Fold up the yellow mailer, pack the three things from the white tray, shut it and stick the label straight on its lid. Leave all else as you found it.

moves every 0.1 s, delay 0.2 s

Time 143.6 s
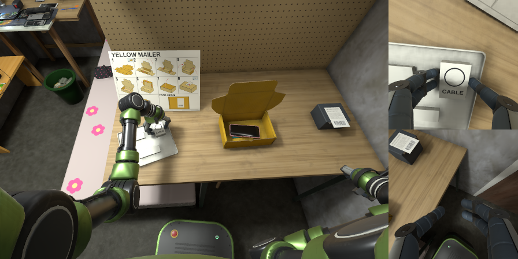C559 R635656297540587528557500418029t500476645i512522646m488523646e554653241 L456699373500600499593500537055t500536645i512464647m488464647e445648281

hold
Lt500495500i500505500m500505500
hold
Li500505500m500505500
Lt500495500i500505500m500505500
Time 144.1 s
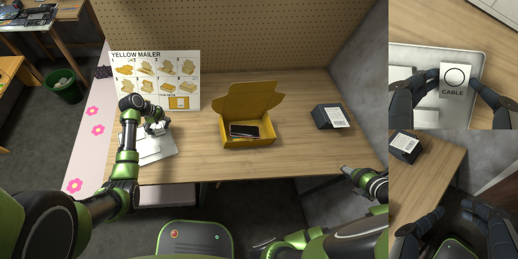C559 R635656297540587528557500418029t500476645i512522646m488523646e554653241 L456699373500600500593500537052t500535645i512466647m488466647e445648281

Li500505500m500505500
Lt500501500i500501500m500501500
Lt500496499i500503499m500503499
Lt500490498i500507498m500507498
Lt500486497i500510498m500510498
hold
Lt500487497i500510498m500510498
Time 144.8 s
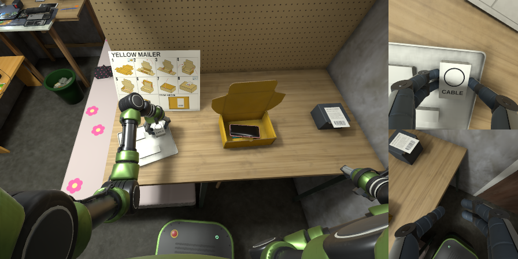C559 R635656297540587528557500418029t500476645i512522646m488523646e554653241 L456699373500600500593500537046t500532645i512469646m488469646e445648281

Lm500511498
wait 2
L500496499
L500491499
L500481499
L502469499
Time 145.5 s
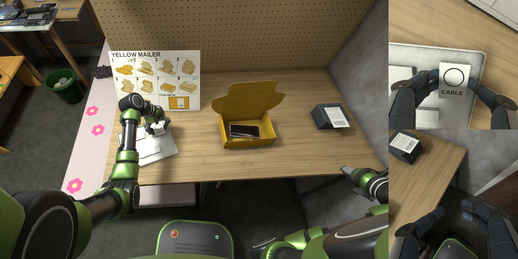C559 R635656297540587528557500418029t500476645i512522646m488523646e554653241 L456698373500600500593500537045t500531645i512470646m488470646e445648281

L510457496
L522447492500502500500
L536447487500503500500
L549454483500504500500
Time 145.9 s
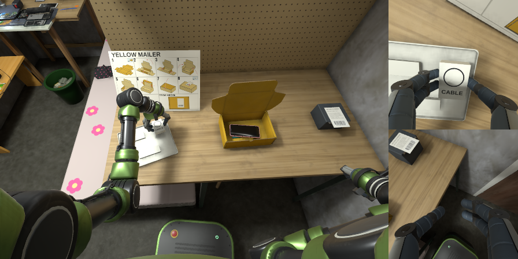C559 R635656297540587528557500418029t500476645i512522646m488523646e554653241 L458689373500600500593500537045t500531645i512470646m488470646e445647281

L559465480500504500500
L565476478499505500500
L568485476499506500500
L569491476499506499500
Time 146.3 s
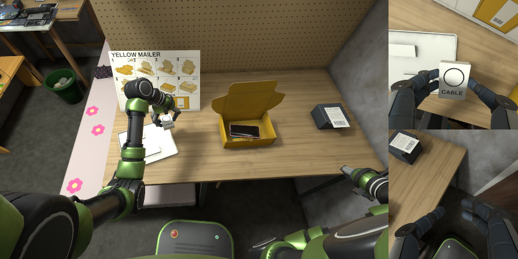C559 R635656297540587528557500418029t500476645i512522646m488523646e554653241 L473673368500600501594500533045t500531645i512470646m488470646e449647282

L571495477500506499500
L571497479500505499500
L572497481500506499500
L572497485500506499500
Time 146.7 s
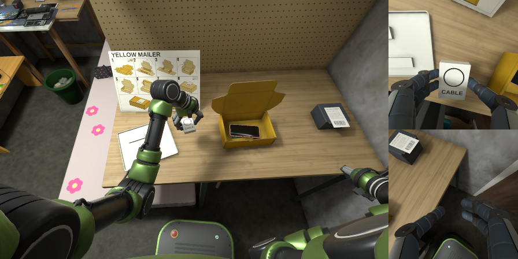C559 R635656297540587528557500418029t500476645i512522646m488523646e554653241 L500669360499600500597501526045t500531645i512470646m488470646e458647281

L573497490500506499500
L573496495500506499500
L573496503500505499500
L571495513501505499500
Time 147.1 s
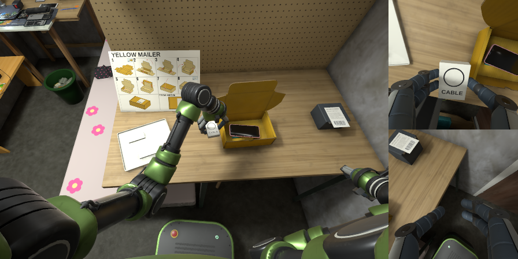C559 R635656297540587528557500418029t500476645i512522646m488523646e554653241 L522668356499600499598501520045t500531645i512470646m488470646e465645283

L568500521501505499500
L564509527501505499500
L552519526
L533526520501502499500
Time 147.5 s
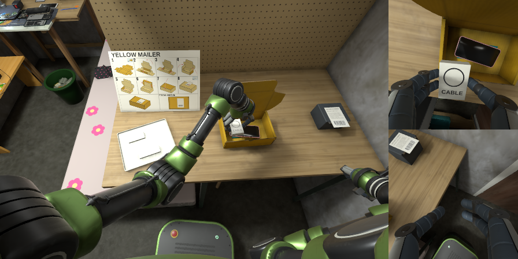C559 R635656297540587528557500418029t500476645i512522646m488523646e553653241 L550668360499600499599501513045t500531645i512470646m488470646e483633295

L516524511
L504515505
hold
hold
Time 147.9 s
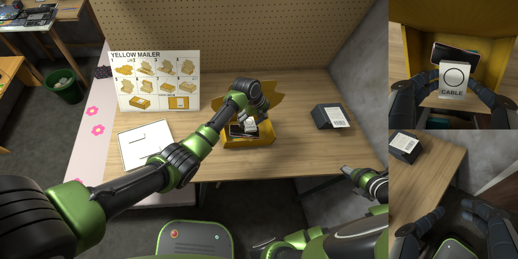C559 R634656296540587528557500418029t500476645i512522646m488523646e553653241 L561675366499600499599501510045t500531645i512470646m488470646e488627299

hold
hold
hold
hold
hold
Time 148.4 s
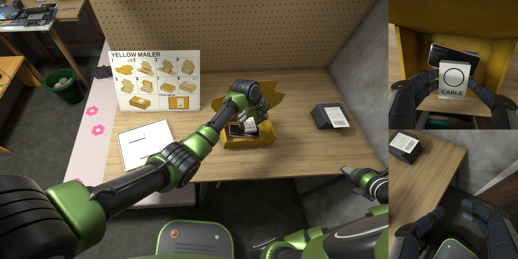C559 R635656296540587528557500418029t500476645i512522646m488523646e553653241 L562677367500600500599500510045t500531645i512470646m488470646e488627299

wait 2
L498511500
L498523500
L498532499
L499533499
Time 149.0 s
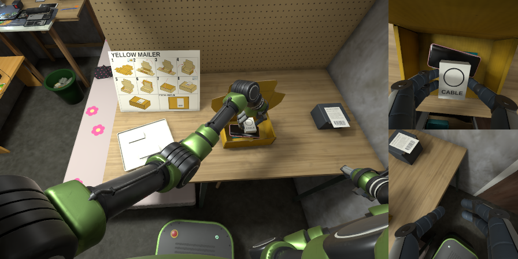C559 R635656296540587528557500418029t500476645i512522646m488523646e553653241 L562681367500600500599500510045t500531645i512470646m488470646e488627299

L499529499
L499523499
L499516499
L499511499
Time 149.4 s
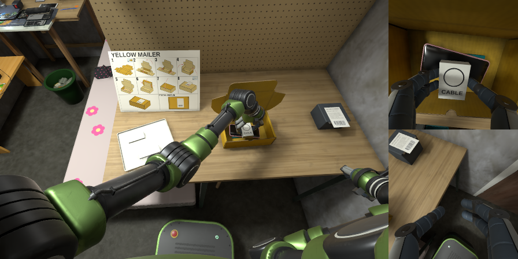C559 R635656296540587528557500418029t500476645i512522646m488523646e553653241 L562691367500600500599500510045t500531645i512470646m488470646e488626300

hold
L499502499
hold
hold
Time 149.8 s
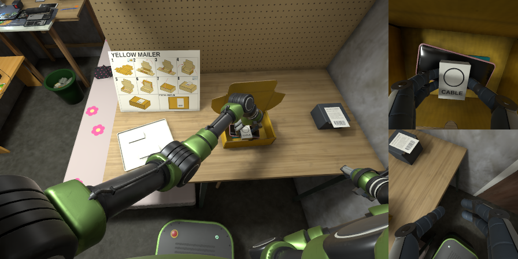C559 R635656296540587528557500418029t500476645i512522646m488523646e553653241 L562694367500600500599500510045t500531645i512470646m488470646e489626300

hold
Lt500494499i500505499m500505499
Lt500499500i500501500m500501500
Lt500502500i500498500m500498500
Lt500503500i500497500m500497500
Lt500503500i500496500m500496500
Lt500503500
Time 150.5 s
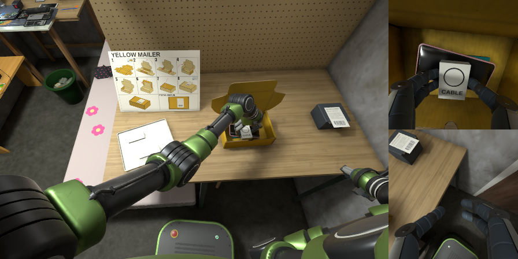C559 R635656296540587528557500418029t500476645i512522646m488523646e553653241 L562695367500600500599500510051t500535645i512467646m488467647e489626300

Li500497500m500497500
hold
R492500504500499500500
R480501513500498500500
R464502525500494499500 L499491499
R450502535499489499500 L499477499t500501500
